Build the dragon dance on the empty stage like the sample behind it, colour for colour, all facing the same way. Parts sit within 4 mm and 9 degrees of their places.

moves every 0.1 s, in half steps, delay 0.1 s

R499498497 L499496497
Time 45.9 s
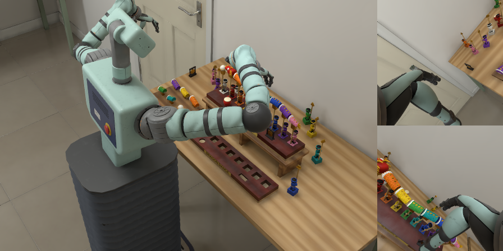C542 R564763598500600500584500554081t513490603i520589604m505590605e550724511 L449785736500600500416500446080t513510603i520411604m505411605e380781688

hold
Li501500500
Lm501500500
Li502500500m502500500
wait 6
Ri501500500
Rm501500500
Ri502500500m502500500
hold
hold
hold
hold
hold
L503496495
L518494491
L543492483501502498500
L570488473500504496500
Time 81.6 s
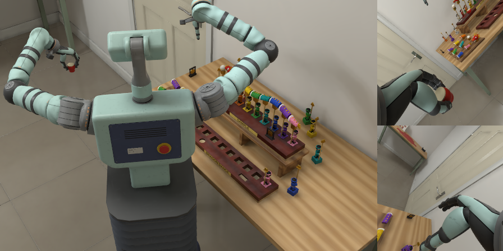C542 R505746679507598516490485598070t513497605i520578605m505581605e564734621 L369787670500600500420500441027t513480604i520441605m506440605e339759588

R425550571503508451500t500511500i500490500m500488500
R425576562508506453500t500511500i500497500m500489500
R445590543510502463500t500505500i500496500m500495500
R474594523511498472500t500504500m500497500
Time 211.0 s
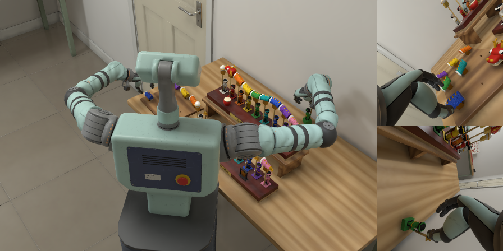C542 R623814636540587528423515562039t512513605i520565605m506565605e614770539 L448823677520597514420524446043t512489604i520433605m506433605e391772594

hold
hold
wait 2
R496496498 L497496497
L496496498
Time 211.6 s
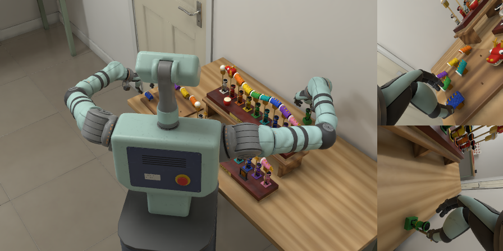C542 R623815636541587528423516562039t512513605i520565605m506565605e614771539 L448823677520597514420524446043t512489604i520433605m506433605e391772594

R496494498 L496496498
hold
hold
hold
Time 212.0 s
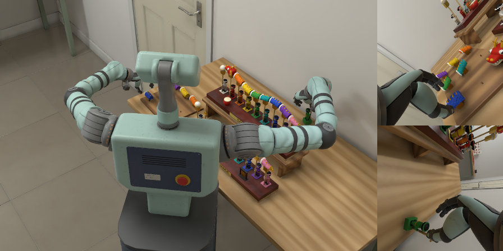C542 R623815636541587528423516562039t512513605i520565605m506565605e614770539 L447823677520597514420524446043t512489604i520433605m506433605e391772594

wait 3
R511522505500498500500t500507500i500495500m500494500 L503520499t501494500i500506500m500506500
R520544514t500513500i500489500m500489500 L508542502t501488500i500511500m500512500
R520544514i500488500m500488500 L507544503t500488500i500512500m500512500
R517532510t501503499i499499500m500498499 L505534503t500496499i500502499m500502499
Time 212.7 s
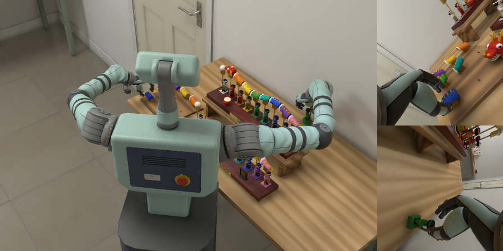C542 R627823638540587528422515561020t512523605i520556605m506556606e611775543 L449831678520597513420524446025t513480604i520442605m506442606e395777595

R509514504503500499500t501506498i499498499m500497498 L503516499t500501500i500502500m500502500
R501502498t501508498i499498499 Lt500500501
Rt501508498m500496499 Lt500497500i499503500m500504500
Lt501492498i499505499m500505498
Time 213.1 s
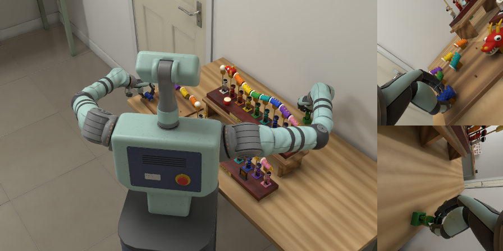C542 R628826639540587529422515561015t513527604i519554604m506556605e610776544 L449833678520597514420524446022t513479605i520444605m506444606e396778595

Rt499502499i500500501 Lt501490497i499505499m500505498
Rt499501500
Rt499500500i500501500m500497499 Lt500491498i500506499m499506499
R497492497t499502500 L499494497m499506498
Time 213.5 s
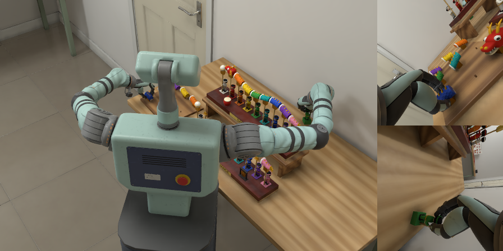C542 R628826639540587529423515561016t513526604i519554605m506555605e610776544 L449833678520597514420524446019t513477604i520445605m506445605e396778595

R497478497i500500499 L499480497
R496458494 L500462496500498500500
R491424487 L510436489500490500500
R482396476 L522416481500484500500e465428504
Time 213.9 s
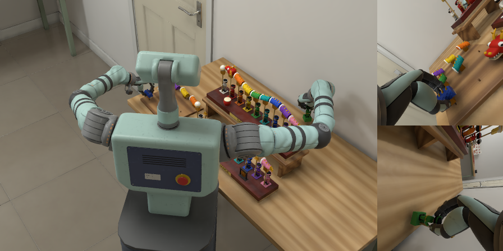C542 R627816638540587529423515561016t513526604i519554604m506555605e612772542 L450825677519597514421524443019t513478604i520446605m505446605e392773595

R478378468t499504499i500499500 L537412468500480500500e471410506
R476372462t500505498m499496499 L549418461500478500500e483410508
R474370461t500506498i500498500 L555430457500478500500e497426507
R474368461t500507498m500495499 L560440455498478499500
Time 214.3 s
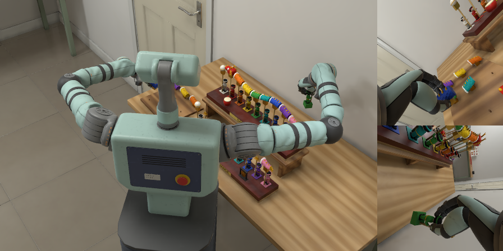C542 R622789630541586530423515562015t513527603i519553604m505555605e617757534 L461808670516597518431524431019t513478604i520446605m505446605e387754596

R474368461m500494498 L567444450498476499500
R473372463t500507499i500498500 L574444444498474499500
R475386464 L580438440499474497500
R477404465t499507498i500497499m500493498 L586434438501472498500
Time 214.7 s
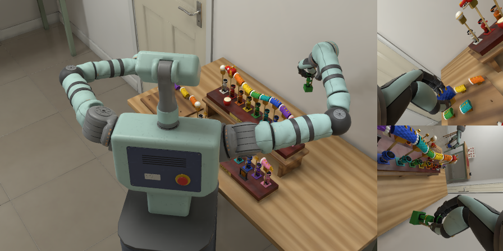C542 R617765624541586530423515562014t514528604i520553605m505555605e618746530 L475798660513597520444523421019t513478604i520446605m505446605e390750597

R482436472t499508497 L588434437501470498500
R487468481 L588436437498470499500
R492486490 L589438435498470499500e605450526
L587440436500468500500
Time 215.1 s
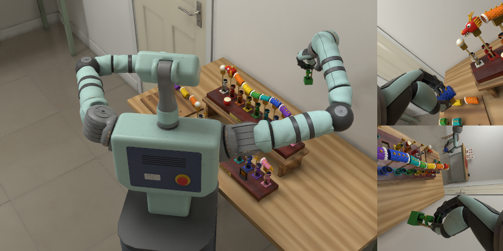C542 R614754619540587529423515561012t513528603i520552604m506554605e618738526 L498782644509597522465524409019t513478604i520446605m505446605e411741605

L575452442500470500500
R497496497 L563466450500474500500
L543482465500480500500
L523494480500486500500
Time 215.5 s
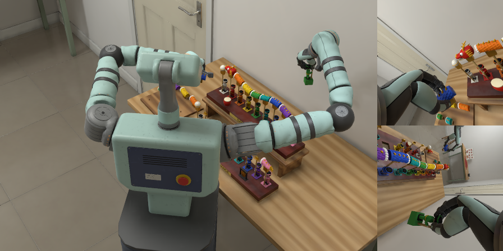C542 R614754618540587529423515561012t513528603i520552604m506554605e618738526 L512775634503597524484524404019t513478604i520446605m505446605e431732605

L507498490m500504499
hold
hold
hold
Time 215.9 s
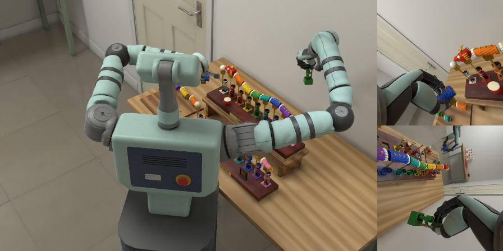C542 R614754619540587529423515561012t513528603i520552604m506554605e618738526 L513775633503597524487524404019t512478604i520446605m505445605e434731605

Rt500507498m499493497
hold
hold
R497496497
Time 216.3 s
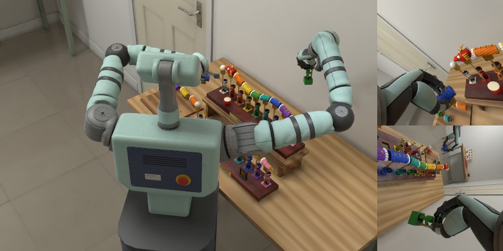C542 R614754618540587529423515561012t513528603i520551604m505554605e618738526 L514775633503597524487524404019t512478604i520446605m505445605e434731605

hold
hold
B500501497
B498505490
R497494497 B496510479
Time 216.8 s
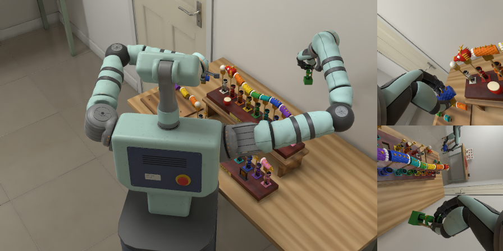C542 R615754618540587529423515562012t513528603i520551604m505554605e617738524 L514775633503597524486524404019t512478604i520446605m505445605e434731605

B494515467
B493519457
B491523449
B490527440
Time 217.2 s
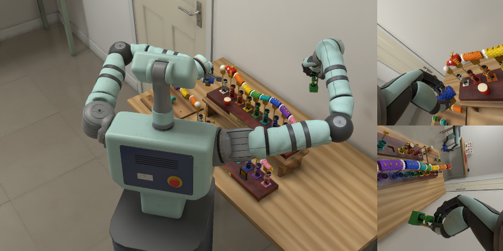C542 R618754600543587524430515570012t513528603i520551604m505554605e609738505 L520775627506597523475524406019t512478604i520446605m505445605e438731609

L498498499 B489531433
B488533429
B488534426
B488535424
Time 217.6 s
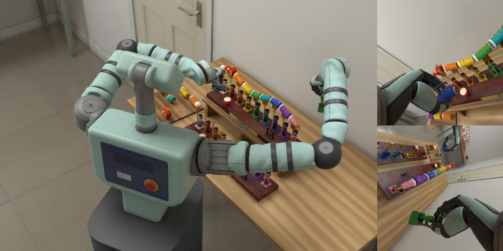C542 R619754572547587516444515582012t513528603i520551604m505553605e596738483 L528775616510597522459524412019t512478604i520446605m505445605e443731613

B488535424
B488534425
L497498501501500498500 B489532429
B490530435
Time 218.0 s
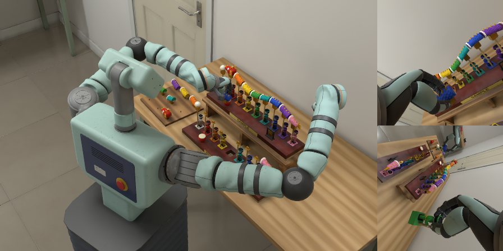C542 R612754532550587503468515593012t513528603i520551604m505553605e563738450 L535775598515597519437524426019t512478604i520446605m505445605e454731618

B491527441
B491523449
L498496499t502490498i499506498 B493519459
B495514469
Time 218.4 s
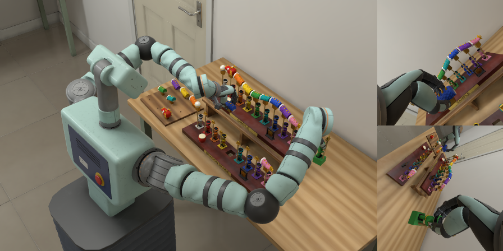C542 R602754507549587495484515598012t513528603i520551604m505553605e541738436 L538775586519597516426524438019t512478604i520446605m505445605e461731619

Rt499507498 B496509480
B498504491
hold
hold
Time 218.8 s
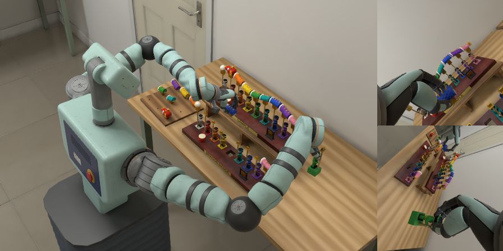C542 R598754500549587492489515598012t513528603i520551604m505553605e536738433 L538775582520597515422525442019t513478604i520446605m505446605e462731619

hold
hold
hold
L504496486
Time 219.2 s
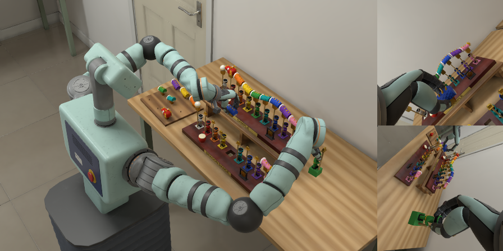C542 R599754500549587492489515598012t513528603i520551604m505553605e536738433 L539775582519597515422524442019t513478604i520446605m505446605e462731619

L521504470499500502500
L536534451497498503500
L545562435497498503500
L546570433
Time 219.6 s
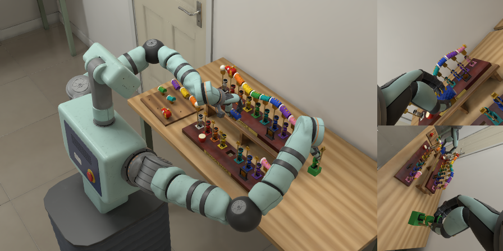C542 R598754500549587492489515598012t513528603i520551604m505553605e536738433 L543779576518597514423523441019t513478604i520446605m505446605e468733612

L540562441497500501500
L526546459
L513528477498500499500
L502512490
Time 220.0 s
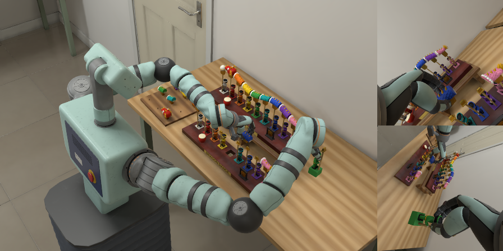C542 R599754500549587492489515598012t513528603i520551604m505553605e536738433 L553793563516598512423520440019t513478604i520446605m505446605e477744597

hold
hold
hold
hold
hold
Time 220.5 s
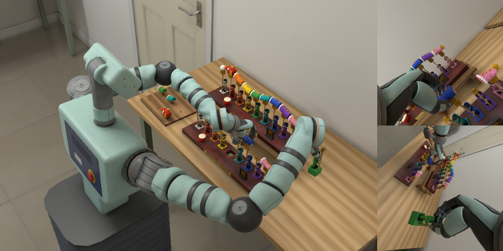C542 R599754500549587492489515598012t513528603i520551604m505553605e536738433 L554795562516598512423520440019t513478604i520446605m505446605e477744597

Lt500490497
hold
hold
L497498501
L499502502499500502500
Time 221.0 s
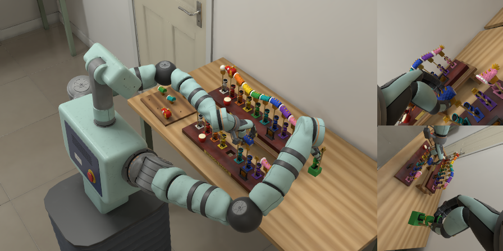C542 R598754500549587492489515598012t513528603i520551604m505553605e536738433 L554795562516598512423520440019t512478604i520446605m505446605e477744597

L499506502
L499508502499500502500
L497506501
L497506501
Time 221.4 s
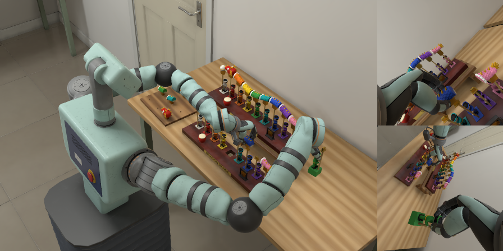C542 R599754500549587492489515598012t513528603i520551604m505553605e536738433 L554797562515598511422518440019t512478604i520446605m505446605e477746597

L497506501
L497504501
L496508500
L497496501
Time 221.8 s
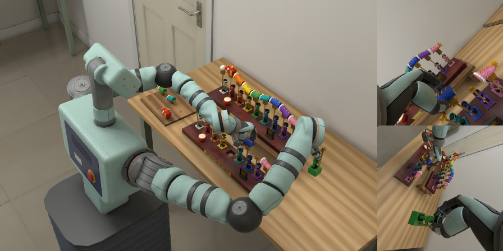C542 R598754500549587492489515598012t513528603i520551604m505553605e536738433 L554798562515598512422519440019t512478604i520446605m505446605e477747596

hold
hold
hold
hold
